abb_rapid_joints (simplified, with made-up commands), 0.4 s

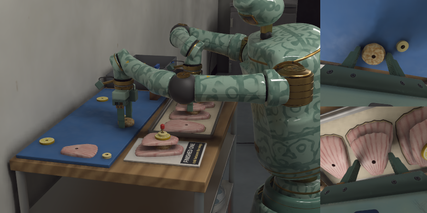R joints 116 38 -89 136 -116 109 80, 379 -120 48, 0 0 -100, -29 -96 0, 73. L joints 105 -4 -79 53 122 -120 79, 622 -29 27, -1 0 -100, -32 -95 0, 66. Torso joints 160. Base. Camera 572 1511 601, -4 -95 -32, -100 5 -1
T_ROB_R: MoveAbsJ [116.1,37.6,-88.8,136.0,-116.0,108.9,80.4], v10, fine, tool0;
T_ROB_R: g_MoveTo 73.3;
T_ROB_L: MoveAbsJ [105.0,-3.5,-79.5,53.5,122.4,-119.7,78.6], v10, fine, tool0;
T_ROB_L: g_MoveTo 65.9;
Set_torso [159.9];
Set_base [0.0,0.0,0.0];

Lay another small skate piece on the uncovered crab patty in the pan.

T_ROB_R: MoveAbsJ [116.0,37.5,-88.8,136.0,-116.1,108.8,80.5], v10, fine, tool0;
T_ROB_R: g_MoveTo 84.3;
T_ROB_L: MoveAbsJ [104.9,-3.3,-79.5,53.9,122.3,-119.6,78.8], v10, fine, tool0;
T_ROB_L: g_MoveTo 61.9;
